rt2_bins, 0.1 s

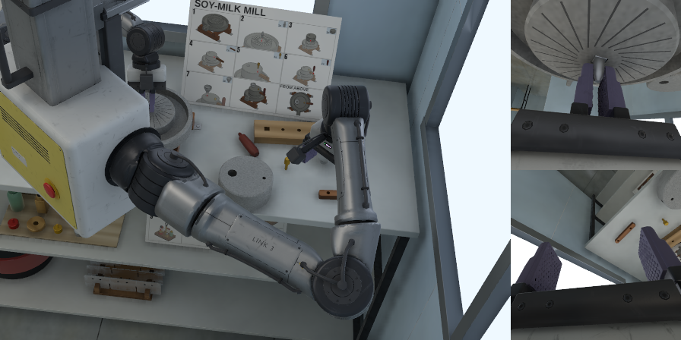R 332 -397 1178, 0 0 -100, 0 100 0, 94. L 322 163 950, -28 -32 -90, 76 -65 0, 11. Base. Camera -483 -873 2197, 51 42 -75, 70 -71 8

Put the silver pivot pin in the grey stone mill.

0 128 128 128 128 128 128 0 128 128 128 128 128 128 185 128 128 128
